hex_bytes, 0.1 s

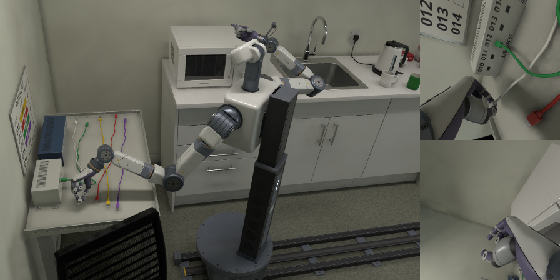R 196 730 2118, -88 -37 -31, -37 12 92, 14, tips 15 26 125, 16 67 125, 6 44 75, -10 40 66, -21 39 59. L -461 1246 1279, 3 84 -54, 100 0 6, 1, tips 15 -35 124, 16 -58 125, 7 -44 66, -9 -41 58, -21 -39 53. Base. Camera 1303, 5 57 82, 100 -8 0

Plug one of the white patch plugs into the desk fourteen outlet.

800800800800800800D9B8008008008008008008008008008008008008008008007EE7E574687B81C8C9FFF8008008008008008008007FF7F47F47F87FB800800800800800800
